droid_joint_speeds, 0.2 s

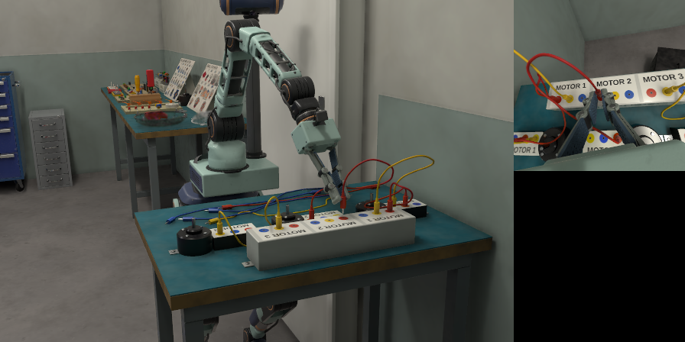R joints -1 28 5 89 3 25 -8, 724 78 943, 60 11 -79, 19 -98 0, 12. Torso joints 218. Base. Camera 1827 -480 1333, -92 30 -26, 32 95 -2

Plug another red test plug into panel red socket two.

[-0.01, 0.02, 0.00, 0.00, 0.00, -0.02, 0.00, 1.00, 0.000, 0.000, 0.000, 0.00]
